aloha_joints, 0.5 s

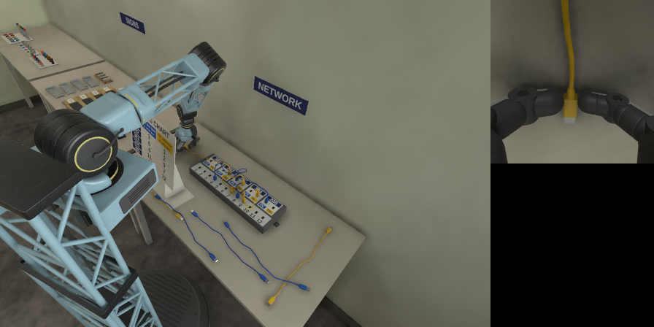R joints 11 83 35 85 -67 29 -96, 743 197 4, 4 13 -99, -90 44 2, 13, tips 0 -21 158, 30 122 160, 0 15 160, -30 122 160. Torso joints 770. Base. Camera -250 -558 1050, 68 26 -69, 41 -91 6
[0.186, 1.441, 0.605, 1.482, -1.171, 0.514, -1.681, 0.09, 0.000, -0.021, 0.158, 0.030, 0.122, 0.160, 0.000, 0.015, 0.160, -0.030, 0.122, 0.160, 0.770, 0.000, 0.000, 0.000]

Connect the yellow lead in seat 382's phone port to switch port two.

[0.494, 1.599, 0.785, 1.562, -1.190, 0.255, -1.962, 0.07, 0.000, -0.020, 0.158, 0.030, 0.121, 0.160, 0.000, 0.015, 0.159, -0.030, 0.120, 0.160, 0.770, 0.000, 0.000, 0.000]
